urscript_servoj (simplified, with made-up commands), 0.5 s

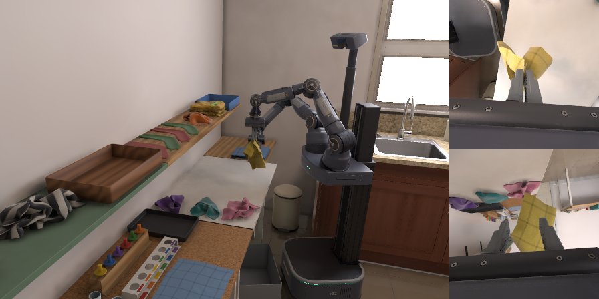R joints 66 54 49 105 6 40 -108, 458 -203 955, 24 84 -48, -95 31 6, 45. L joints -63 59 -59 74 30 76 -91, 493 -32 1093, 0 0 -100, 99 -17 0, 3. Torso joints 592. Base. Camera 808 1821 1670, -7 -94 -33, -100 7 1
right: servoj([1.1448, 0.9455, 0.8511, 1.8291, 0.1119, 0.6976, -1.8803])
right: rq_move(150)
left: servoj([-1.0982, 1.0339, -1.0342, 1.2928, 0.5212, 1.3231, -1.5887])
left: rq_move(247)
set_torso([0.592])
set_base([0.000, 0.000, 0.0000])

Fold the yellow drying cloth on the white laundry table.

right: servoj([1.1731, 1.1282, 0.8702, 1.7043, 0.0661, 0.8667, -2.0370])
left: servoj([-1.0958, 1.0341, -1.0331, 1.2933, 0.5218, 1.3215, -1.5907])
left: rq_move(242)
set_base([0.000, 0.000, 0.0001])
